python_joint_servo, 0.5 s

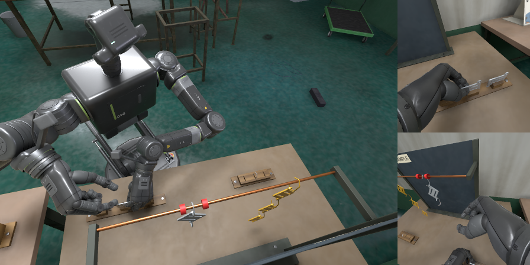R joints 118 74 -61 130 81 -79 104, 473 -224 325, 34 62 -71, 87 -49 0, 10, tips 15 29 124, 16 64 125, 7 44 74, -10 40 66, -21 39 59. L joints 78 5 -75 110 41 -71 79, 396 -206 57, -24 -44 -87, -88 48 0, 0, tips 15 -40 124, 21 -54 126, 4 -54 125, -13 -48 121, -28 -49 109. Torso joints 127. Base. Camera 712 -201 778, -42 44 -80, 69 72 4
right.servo_j([2.062, 1.291, -1.068, 2.277, 1.421, -1.381, 1.817])
right.gripper.move(0.010)
right.move_thumb(0.015, 0.029, 0.124)
right.move_index(0.016, 0.064, 0.125)
right.move_middle(0.007, 0.044, 0.074)
right.move_ring(-0.010, 0.040, 0.066)
right.move_little(-0.021, 0.039, 0.059)
left.servo_j([1.358, 0.079, -1.312, 1.920, 0.717, -1.245, 1.383])
left.gripper.move(0.000)
left.move_thumb(0.015, -0.040, 0.124)
left.move_index(0.021, -0.054, 0.126)
left.move_middle(0.004, -0.054, 0.125)
left.move_ring(-0.013, -0.048, 0.121)
left.move_little(-0.028, -0.049, 0.109)
torso.move(0.127)
base.move(0.000, 0.000, 0.000)

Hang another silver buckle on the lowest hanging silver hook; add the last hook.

right.move_index(0.015, 0.064, 0.125)
right.move_middle(0.007, 0.043, 0.074)
left.servo_j([1.395, 0.090, -1.268, 1.941, 0.773, -1.281, 1.373])
left.move_thumb(0.016, -0.050, 0.122)
left.move_index(0.020, -0.046, 0.124)
left.move_middle(0.004, -0.050, 0.124)
left.move_ring(-0.013, -0.047, 0.121)
left.move_little(-0.027, -0.049, 0.109)
